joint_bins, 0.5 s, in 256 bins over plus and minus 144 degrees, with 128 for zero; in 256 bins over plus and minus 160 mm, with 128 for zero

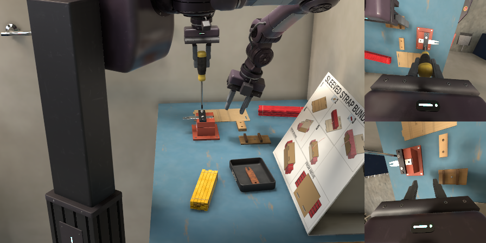R joints 88 44 -120 98 -42 8 -69, 464 -130 118, -1 37 -93, 53 -78 -32, 40. L joints 104 10 -112 90 -71 13 25, 476 2 244, 0 0 -100, -58 81 0, 29. Torso joints 910. Base. Camera -843 -795 707, 76 51 -40, 55 -84 -2

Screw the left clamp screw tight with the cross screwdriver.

128 128 128 128 128 128 128 93 127 128 128 128 128 128 158 0 127 128 128 128
